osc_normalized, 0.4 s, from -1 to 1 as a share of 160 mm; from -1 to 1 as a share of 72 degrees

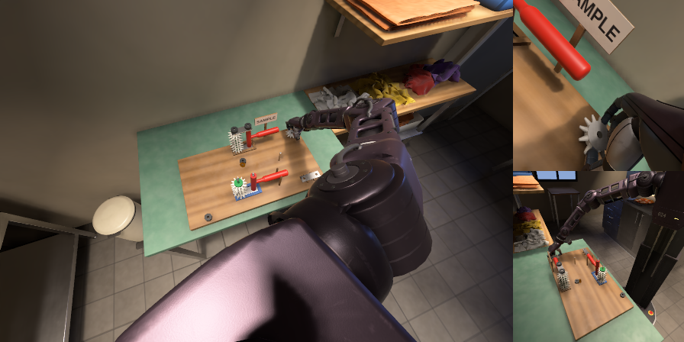R 428 -526 37, 0 0 -100, 98 -21 0, 24, tips 13 14 90, 13 65 91, 5 37 58, -8 34 52, -18 34 46. Base. Head -39 62. Camera 101 -45 711, 37 -30 -88, -64 -77 0

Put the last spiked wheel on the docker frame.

[-0.082, 0.362, 0.380, 0.001, 0.003, 0.261, 0.46, 0.000, 0.000, 0.000, 0.000, 0.000, 0.000, 0.000, 0.000, 0.000, 0.000, 0.006, -0.007, 0.000, 0.000, 0.000, 0.000, 0.000, 0.000, 0.000, 0.000]
